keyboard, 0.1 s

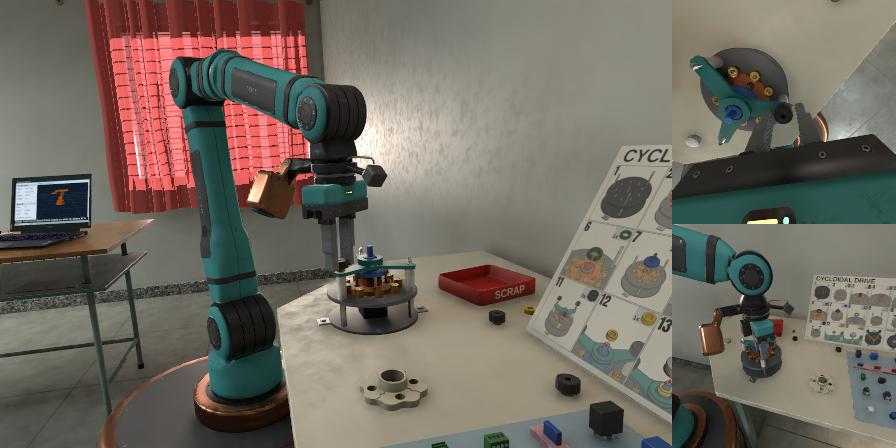R -4 168 653, 0 100 0, -58 0 -81, 32. Camera 282, -1 17 99, 100 6 0

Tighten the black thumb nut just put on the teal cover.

> d1 q8
